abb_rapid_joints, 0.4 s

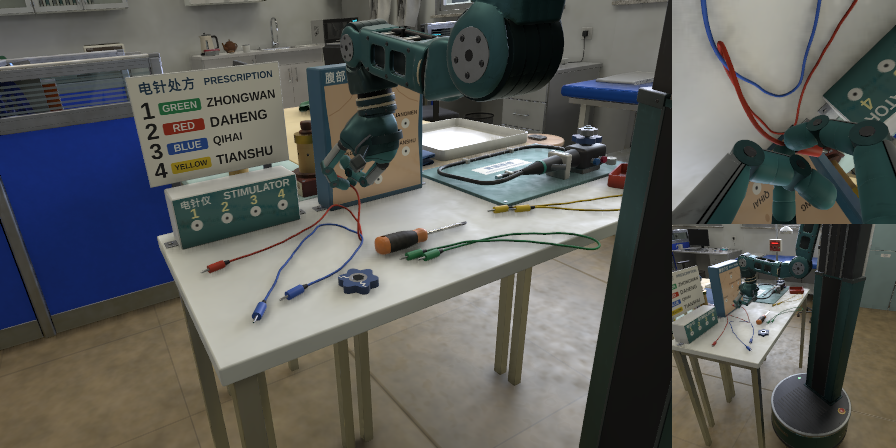R joints 57 3 96 -3 -108 -18, 295 -302 81, 39 -33 -86, 65 -56 51, 15, tips 0 29 104, 8 5 137, -8 5 137. Torso joints 814. Base. Camera 231 481 348, 11 -92 -39, -99 -8 -7
MoveAbsJ [57.2,2.7,96.2,-2.7,-107.6,-17.6], vmax, fine, tool0;
g_MoveTo 15.3;
Set_thumb [0.0,28.8,103.7];
Set_index [8.2,4.7,136.9];
Set_middle [-8.3,4.8,136.9];
Set_torso [814.5];
Set_base [0.0,0.0,0.0];

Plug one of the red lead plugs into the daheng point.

MoveAbsJ [61.8,9.6,88.2,-1.4,-109.5,-6.7], vmax, fine, tool0;
g_MoveTo 0.5;
Set_thumb [0.0,28.7,103.8];
Set_index [-2.3,-1.0,129.6];
Set_middle [2.2,-0.9,129.5];
